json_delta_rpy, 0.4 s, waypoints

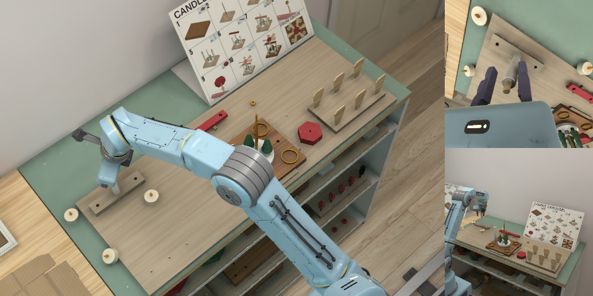R 693 211 131, 26 23 -94, 67 -74 1, 38. Base. Camera -111 452 1400, 44 -32 -84, -65 -76 -5

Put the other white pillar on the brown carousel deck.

{"arm": {"position": {"x": -1.2, "y": 0.8, "z": -2.0}}, "base": {"forward": 0.1, "left": -0.2, "turn_left": 0.0}}
